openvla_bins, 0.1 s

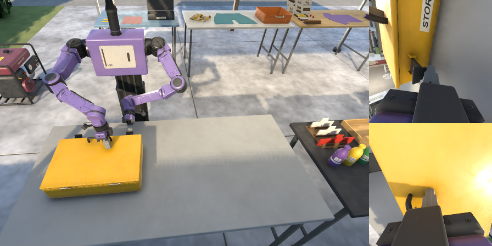R -416 126 1106, 4 81 59, 11 58 -80, 0. L -337 75 1269, 6 99 -9, -9 10 99, 0. Base. Camera 999, 3 -71 -70

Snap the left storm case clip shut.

128 128 128 128 128 128 1 128 126 127 128 128 128 0 128 128 128
